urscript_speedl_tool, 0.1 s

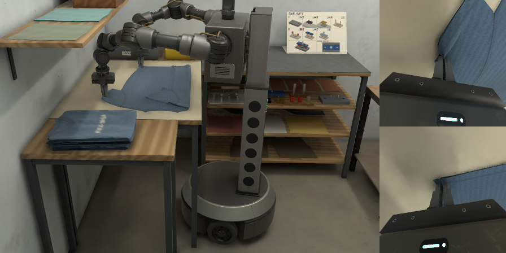R -309 788 2409, 0 100 0, 100 0 -3, 6. L -443 788 1917, -1 100 0, 100 0 -3, 2. Base. Camera 803, 0 45 89, 100 0 0

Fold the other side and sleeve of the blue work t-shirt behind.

speedl(in_tool([-0.003, 0.002, -0.015, 0.00, 0.00, 0.00]), a=5) # right
rq_move(238) # right
speedl(in_tool([-0.004, 0.002, -0.011, -0.01, 0.03, 0.00]), a=5) # left
rq_move(255) # left
set_base([0.000, 0.000, 0.00])
